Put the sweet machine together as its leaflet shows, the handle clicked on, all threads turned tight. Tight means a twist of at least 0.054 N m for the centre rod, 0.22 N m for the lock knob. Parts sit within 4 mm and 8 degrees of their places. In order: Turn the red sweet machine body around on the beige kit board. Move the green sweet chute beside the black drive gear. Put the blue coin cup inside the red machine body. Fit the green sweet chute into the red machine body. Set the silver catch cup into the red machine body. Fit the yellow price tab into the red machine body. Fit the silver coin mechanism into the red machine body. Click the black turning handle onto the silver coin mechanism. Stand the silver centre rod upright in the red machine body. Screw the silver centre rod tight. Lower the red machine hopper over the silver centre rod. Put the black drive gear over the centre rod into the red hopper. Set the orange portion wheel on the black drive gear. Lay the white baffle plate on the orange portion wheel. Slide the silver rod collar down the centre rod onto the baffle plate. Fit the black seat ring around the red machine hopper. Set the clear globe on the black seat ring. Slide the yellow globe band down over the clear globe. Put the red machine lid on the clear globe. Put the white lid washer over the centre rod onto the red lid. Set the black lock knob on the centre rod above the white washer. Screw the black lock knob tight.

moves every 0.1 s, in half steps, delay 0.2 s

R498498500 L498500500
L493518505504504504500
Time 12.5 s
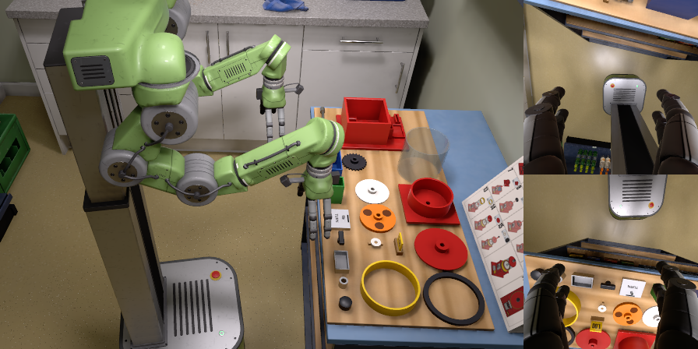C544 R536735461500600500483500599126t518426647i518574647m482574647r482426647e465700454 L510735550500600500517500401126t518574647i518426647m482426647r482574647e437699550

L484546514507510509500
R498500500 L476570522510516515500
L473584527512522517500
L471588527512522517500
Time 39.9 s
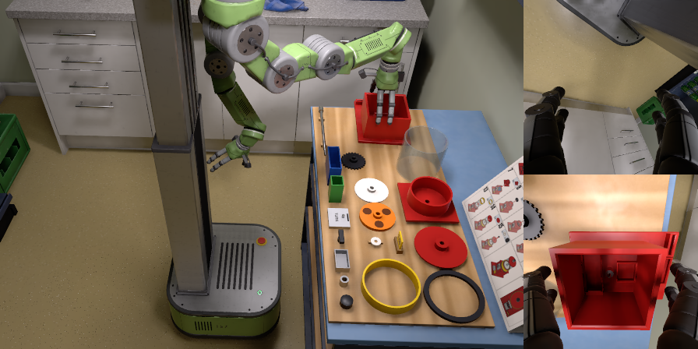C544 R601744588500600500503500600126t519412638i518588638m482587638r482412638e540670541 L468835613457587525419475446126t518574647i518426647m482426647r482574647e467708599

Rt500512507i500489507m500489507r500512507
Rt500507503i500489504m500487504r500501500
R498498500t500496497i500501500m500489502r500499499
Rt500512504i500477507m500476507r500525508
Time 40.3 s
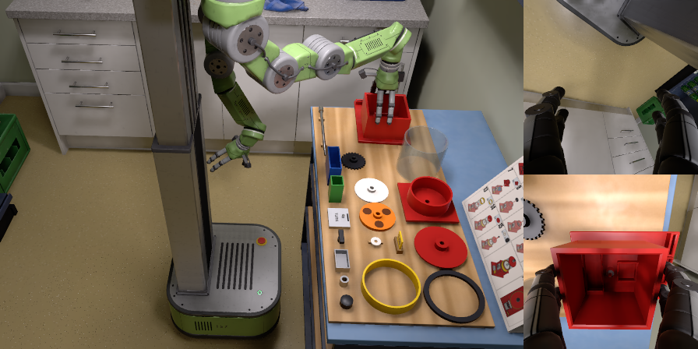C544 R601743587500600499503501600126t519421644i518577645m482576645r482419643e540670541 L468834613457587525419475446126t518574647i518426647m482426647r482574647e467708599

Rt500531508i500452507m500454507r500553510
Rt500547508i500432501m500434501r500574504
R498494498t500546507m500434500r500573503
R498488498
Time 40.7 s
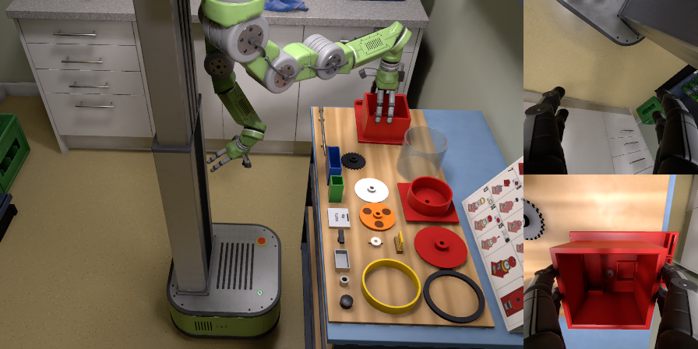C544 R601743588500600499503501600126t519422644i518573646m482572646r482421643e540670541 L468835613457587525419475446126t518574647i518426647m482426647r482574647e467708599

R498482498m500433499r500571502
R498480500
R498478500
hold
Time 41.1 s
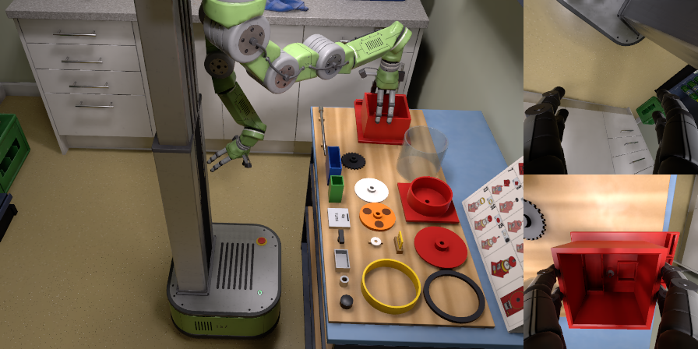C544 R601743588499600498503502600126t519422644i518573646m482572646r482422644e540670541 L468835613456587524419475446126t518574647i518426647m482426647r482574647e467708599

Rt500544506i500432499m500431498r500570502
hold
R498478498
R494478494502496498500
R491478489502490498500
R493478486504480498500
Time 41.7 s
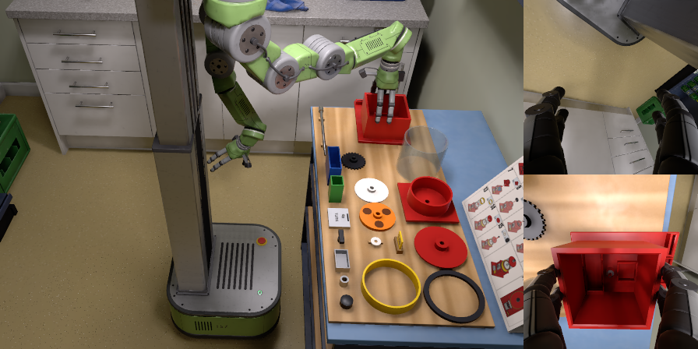C544 R601743587500600498502502600126t519422644i518573646m482572646r482422644e539670541 L468835613456587524419475446126t518574647i518426647m482426647r482574647e467708599

R499478486502468500500
R505478488502460500500
R512478493504454500500
R512478495504450498500
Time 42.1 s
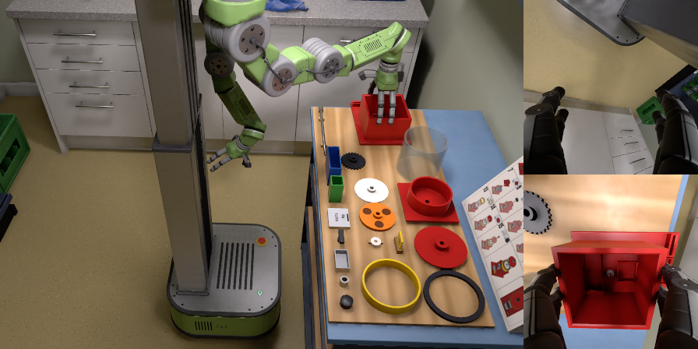C544 R601743585500600499485501599126t520422644i518573646m482572646r482421644e539672539 L468834613457587525419475446126t518574647i518426647m482426647r482574647e467708599

R512478499502446500500
R508478503502446500500
R506480504502446500500
R506480504504446500500
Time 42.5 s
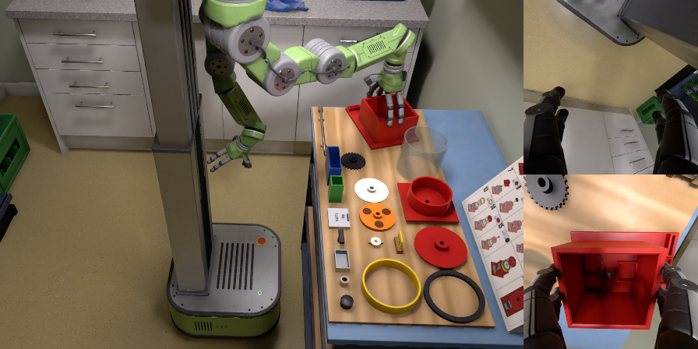C544 R604743584500600498462501593126t520422644i518573646m482572646r482421643e541671539 L468834613457587525419475446126t518574647i518426647m482426647r482574647e467708599

R504478502502444500500
R506478502502444500500
R506480502502444500500
R508478501502446500500
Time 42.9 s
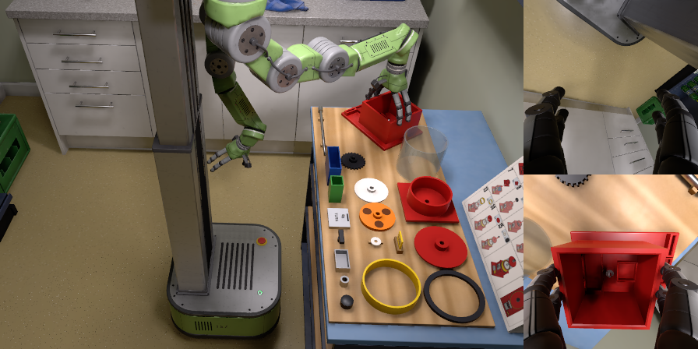C544 R606743584500600499434501575126t520422644i518573646m482572646r482421643e543671540 L468835613457587525419475446126t518574647i518426647m482426647r482574647e467708599

R506478502502446502500
R506478502502446502500
R506478504502448500500
R504478504502448502500
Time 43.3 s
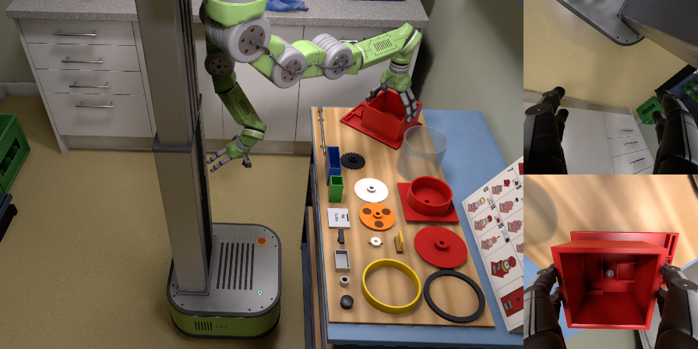C544 R609743585501600499417501556126t520422644i518573646m482572646r482421643e545669541 L468835613457587525419475446126t518574647i518426647m482426647r482574647e467708599

R502480502502448502500
R502480496502448502500
R501478492502448502500
R501478488500450502500
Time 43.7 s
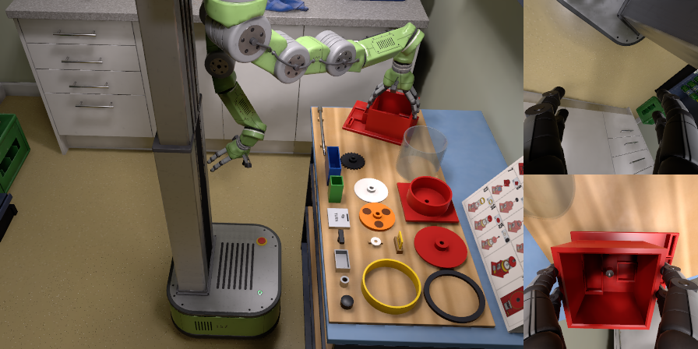C544 R611743586501600499404501527126t520422644i518573646m482572646r482421643e547667542 L468835613457587524419475446126t518574647i518426647m482426647r482574647e467708599

R501480488500456502500
R497480484500466502500
R491478481502476502500
R491478483500482502500
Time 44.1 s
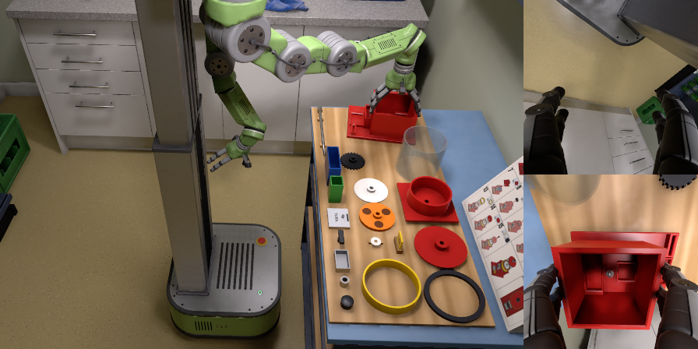C544 R611743584501600500400501507126t519422644i518573646m482572646r482421643e547668541 L468835613457587524419475446126t518574647i518426647m482426647r482574647e467708599

R493480486500488502500
hold
hold
R496486494
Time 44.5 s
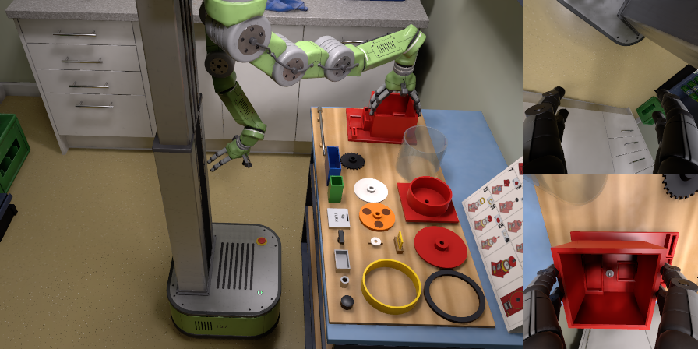C544 R611743583501600500400501503126t519422644i518573646m482572646r482421643e546670539 L468835613457587524419475446126t518574647i518426647m482426647r482574647e467708599

R496492494
R496496494
R496500494t500533508i500448504m500447504r500554507
Rt500511504i500483505m500482505r500518506
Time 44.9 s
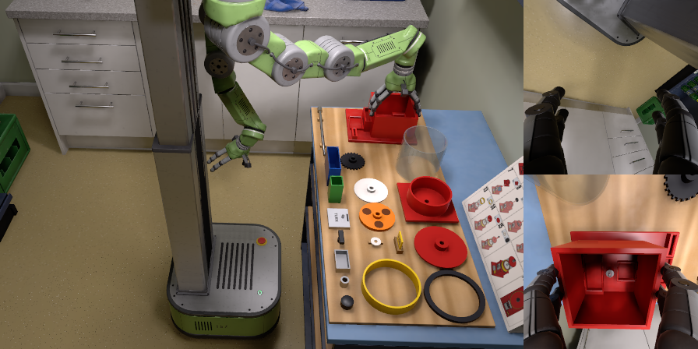C544 R611743583501600500400501502126t519422644i518573646m482572646r482422644e546670540 L468835613457587525419475446126t518574647i518426647m482426647r482574647e467708599

Rt500499500i500500501m500500501r500499500
Rt500499500i500501500m500501500
Rt500499500i500501500m500501500r500499499
Rt500499500i500501500m500501500r500500499
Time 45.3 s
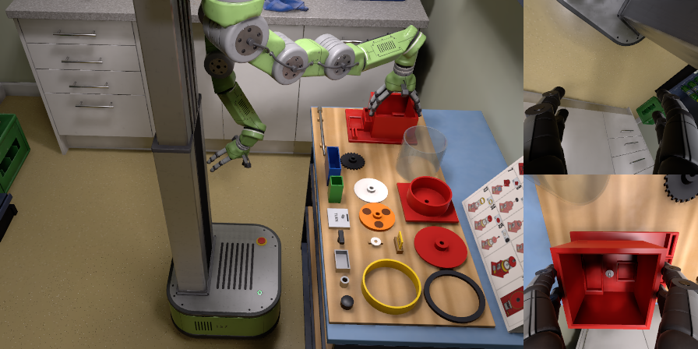C544 R611743583501600500400501501126t519419643i518577645m482575646r482418642e547669540 L468835613457587525419475446126t518574647i518426647m482426647r482574647e467708599

Rt500496498i500504498m500505498r500496497
R496500496t500492494i500510493m500512493r500488491
Ri500511492m500512492r500485490
Rt499496496i500508494r500491494
Rt499500499m500504497r500498499
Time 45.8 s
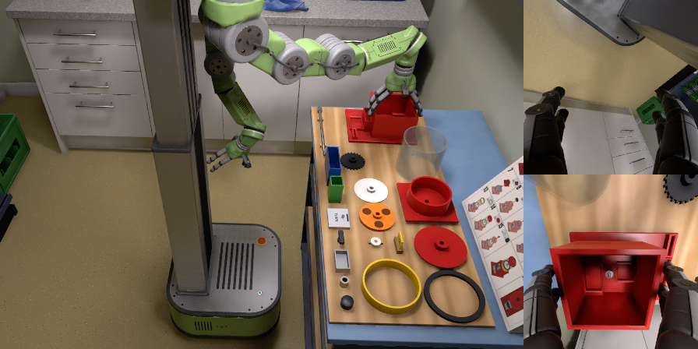C544 R611743582500600500400500501126t519413639i518582642m482582642r482411637e547669540 L468835613457587525419475446126t518574647i518426647m482426647r482574647e467708599

Rr500504502
Rt500501501r500505503
Rr500505504
Rr500504503
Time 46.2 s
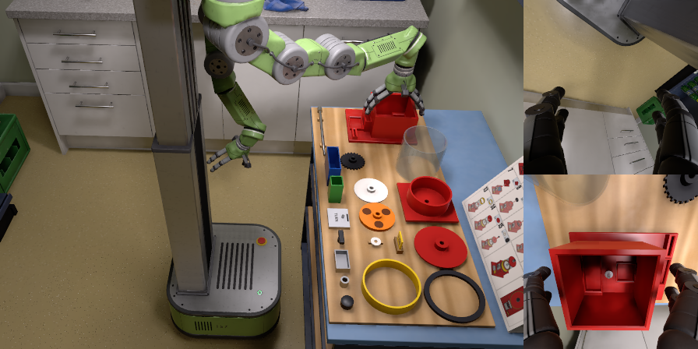C544 R611743582500600500400500500126t518412637i518588638m482588638r482408635e547669540 L468835613457587525419475446126t518574647i518426647m482426647r482574647e467708599

hold
hold
R489480493
R479464486500504500500
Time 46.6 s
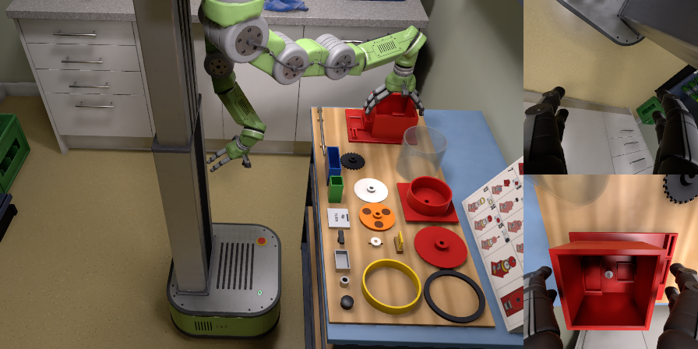C544 R611743582500600500400500500126t518412638i518588638m482588638r482411637e547669540 L468835613457587525419475446126t518574647i518426647m482426647r482574647e467708599

R454466469500520500500e454550469
R428476453500538500500e435570457
R409486443500548500500e420566448 Le506498500
R407490439500552502500t500504502i500498501m500496502r500503502
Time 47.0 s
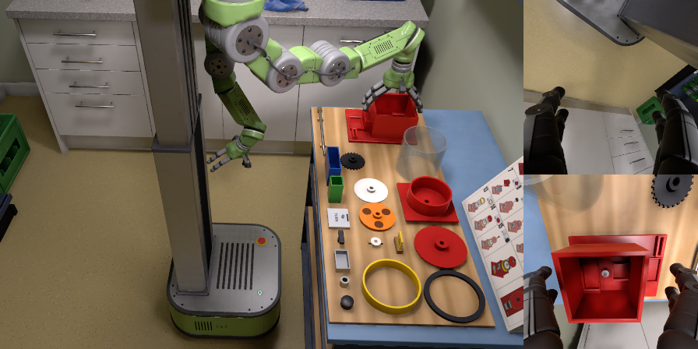C544 R602737577501600500401501515126t518412638i518588638m482588638r482412638e537679533 L468835613457587525419475446126t518574647i518426647m482426647r482574647e468708599

R411494439500550502500t500509506i500493505m500491506r500508506
R417494438498548502500t500512508i500489508m500487508r500512508
R425494436498548504500t500510506i500490507m500489507r500512507
R430494429500548504500t500509503i500488505m500488504r500514504
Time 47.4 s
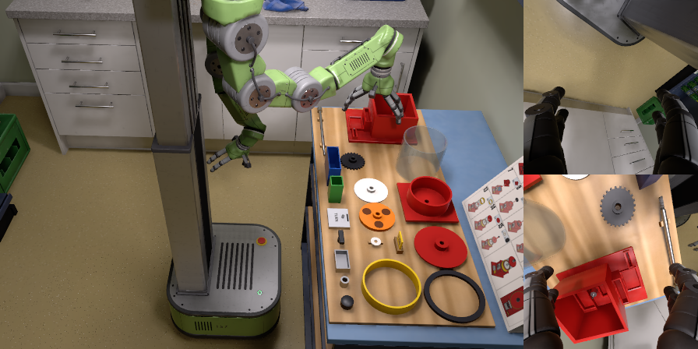C544 R584736564502600500413501548126t518420643i518583641m482581642r482417642e520688522 L468835613457587525419475446126t518574647i518426647m482426647r482574647e468708599

R438494423500546502500t500508501i500486503m500488502r500513502
R446494418498546502500i500488502m500489501r500511501
R455492413498548502500t500503500i500489500m500488500r500511500
R463494411498548502500t500503500i500489500m500489500r500512500
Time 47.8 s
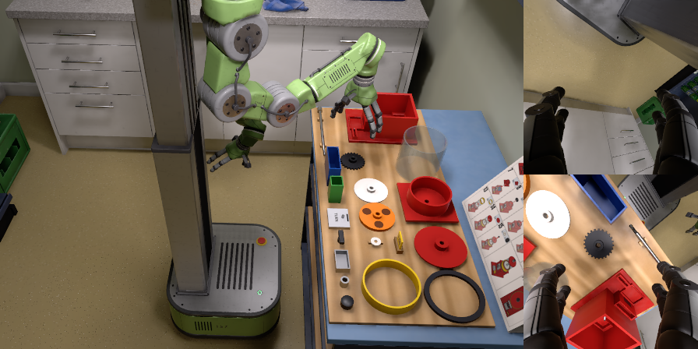C544 R571734549501600500434500575121t518431646i518567647m482566647r482434647e506690510 L468835613457587525419475446126t518574647i518426647m482426647r482574647e468708599

R471494406500546502500t500507500i500489500m500489500r500512500
R477494404500546502500t500510500i500489500m500489500r500512500
R483494403498546502500t500511500i500489500m500489500r500512500
R487496405498546502500t500510500i500489500m500489500r500512500
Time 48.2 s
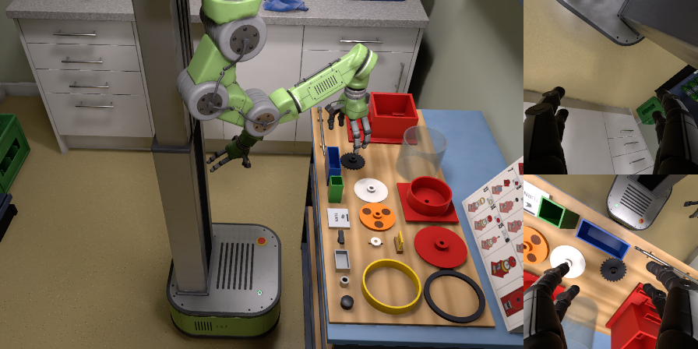C544 R565733532501600501459499591104t518436647i518556647m482555647r482446647e495689502 L467834613457587525419475446126t518574647i518426647m482426647r482574647e468708599

R491496406498546500500t500509500i500488500m500489500r500512500e475502488
R491498410498542500500t500509500i500488500m500488500r500511500
R492504426498530500500t500509500i500489500m500495500r500505500
R494510444498518500500t500510500i500495500m500495500r500505500
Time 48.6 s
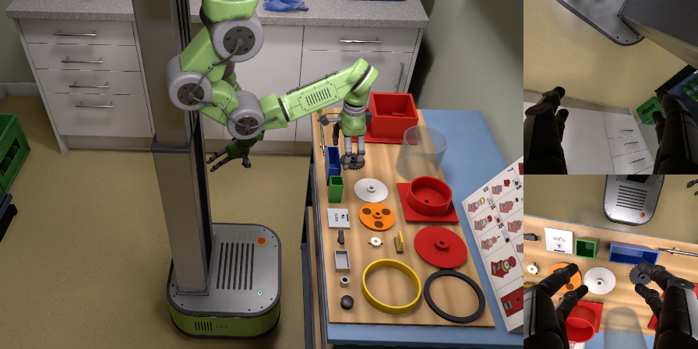C544 R563732510500600501494499600075t518450647i518541647m482540647r482461647e489689499 L467834613457587525419475446126t518574647i518426647m482426647r482574647e467708599

R496512470498508500500t500510500i500496500m500496500
R497512490t500510500
R500510500t500509499i500484497m500485497r500515497
R500506500t500501500i500499500m500499500r500501500
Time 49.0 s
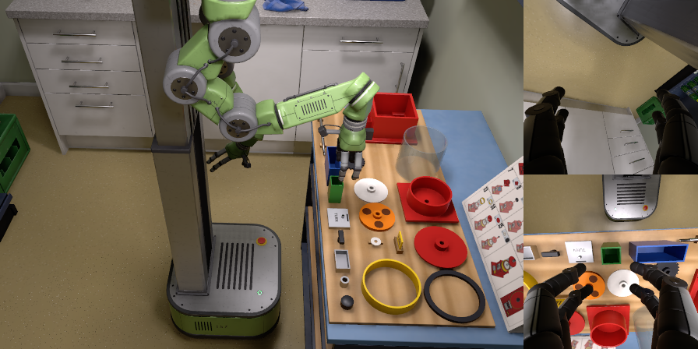C544 R562734502500600500502500600059t518460647i518535647m482535647r482465647e487690499 L467834613457587525419475446126t518574647i518426647m482426647r482574647e467708599

R500506500t500501500
R500506500
hold
R500502500t500501500r500498500
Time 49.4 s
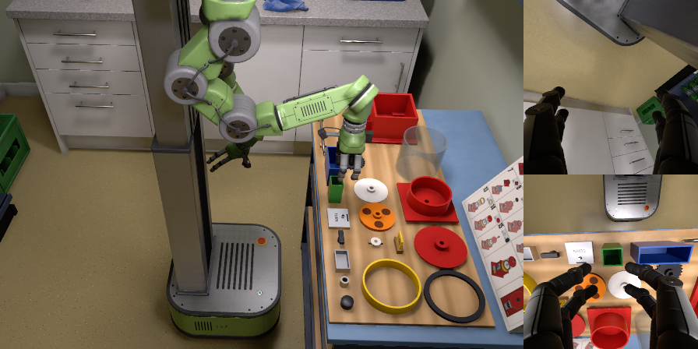C544 R562735502500600500502500600051t518465646i518532647m482532647r482469646e487690499 L467834613457587525419475446126t518574647i518426647m482426647r482574647e467708599

hold
hold
R498500500
hold
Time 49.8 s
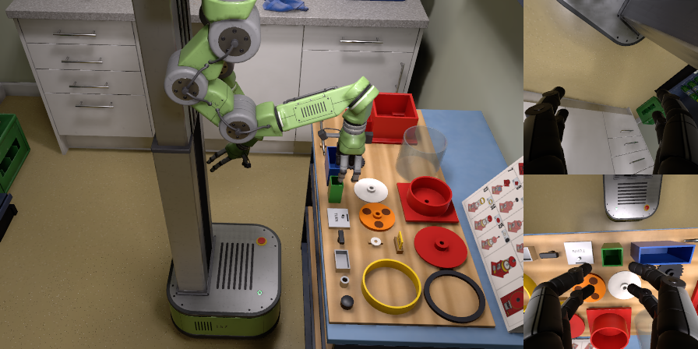C544 R562736502500600500502500600051t518466647i518533647m482533647r482466646e487690499 L467834613457587525419475446126t518574647i518426647m482426647r482574647e467708599

hold
hold
hold
R500500500
R502500502
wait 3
R498518502
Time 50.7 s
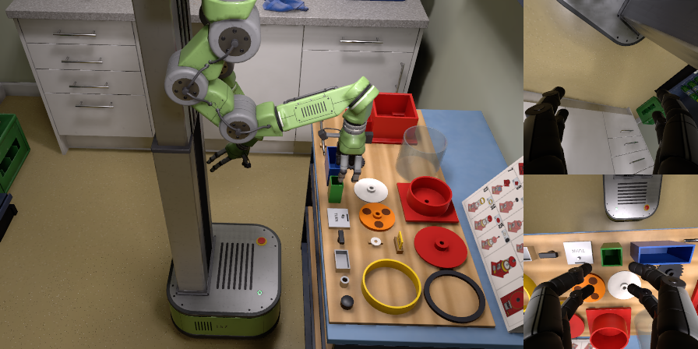C544 R562736502500600500502500600051t518466647i518533647m482533647r482466646e487691499 L467834613457587525419475446126t518574647i518426647m482426647r482574647e467708599

R496538504500498500500
R496546504
R498542502
R498536502
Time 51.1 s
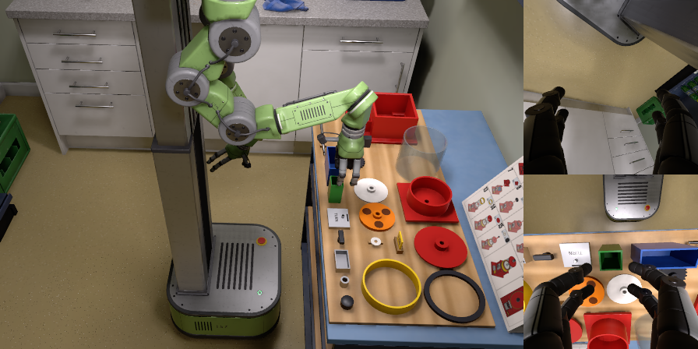C544 R562743503500600500501500600051t518466647i518533647m482533647r482466646e486693499 L467834613457587525419475446126t518574647i518426647m482426647r482574647e467708599

R500526502
R500514500
hold
hold
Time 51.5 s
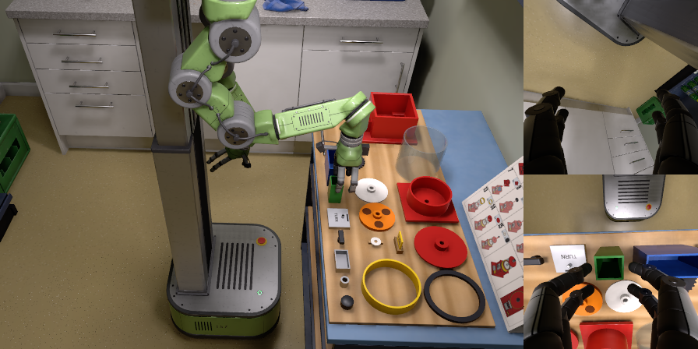C544 R562748503500600500501500600051t518466647i518533647m482533647r482466646e486695499 L467834613457587525419475446126t518574647i518426647m482426647r482574647e467708599

Rt500503500i500497500m500497500r500503500
Rt500508500i500491500m500491500r500508500
Rt500512500i500488500m500488500r500512500
Rt500512500i500488500m500487500r500512500
Rt500506500i500495500m500489500r500512500
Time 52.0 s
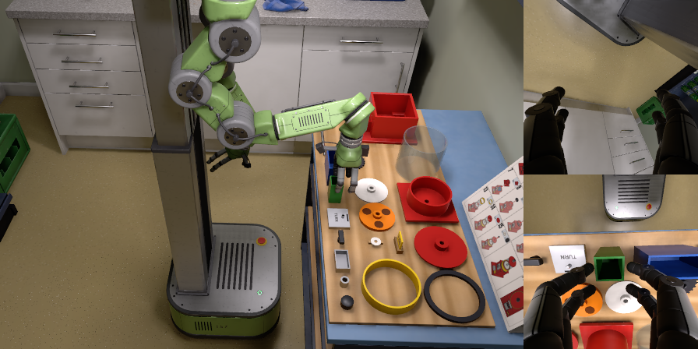C544 R562748503500600500501500600038t518473647i518527647m482527647r482472647e485695499 L467834613457587525419475446126t518574647i518426647m482426647r482574647e467708599

Rt500499499i500500499m500494499r500505500
Rt500498499m500496500r500505500
Rt500506498i500491497m500496498r500503498
Rt500513497i500485496m500490496r500509496
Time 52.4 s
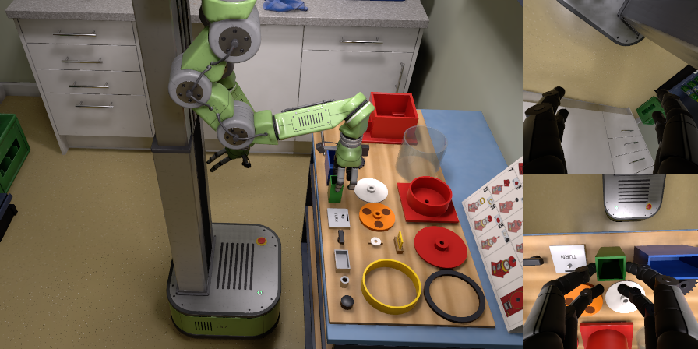C544 R562748503500600500501500600038t518473647i518527647m482517647r482482647e485695499 L467834613457587525419475446126t518574647i518426647m482426647r482574647e467708599

Rt500517495i500480494m500485493r500514494
Rt500515496i500479494m500487495
Rm500493497
Rr500504499
